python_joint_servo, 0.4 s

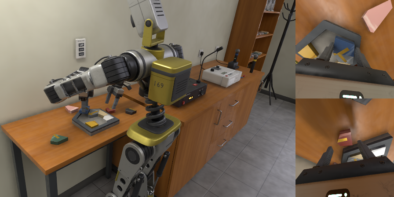R joints 68 47 -99 113 -114 55 -3, 376 -112 852, 9 30 -95, -96 29 0, 74. L joints 58 20 -77 91 -120 91 105, 424 47 867, 0 1 -100, 62 -79 0, 61. Torso joints 473. Base. Camera -509 835 1502, 50 -76 -41, -80 -58 11
right.servo_j([1.180, 0.818, -1.729, 1.965, -1.985, 0.962, -0.057])
right.gripper.move(0.074)
left.servo_j([1.016, 0.344, -1.350, 1.582, -2.094, 1.595, 1.839])
left.gripper.move(0.061)
torso.move(0.473)
base.move(0.000, 0.000, 0.000)

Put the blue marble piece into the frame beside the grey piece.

right.servo_j([1.161, 0.810, -1.735, 1.949, -2.003, 0.947, -0.056])
left.servo_j([0.997, 0.338, -1.364, 1.558, -2.113, 1.566, 1.829])
left.gripper.move(0.051)
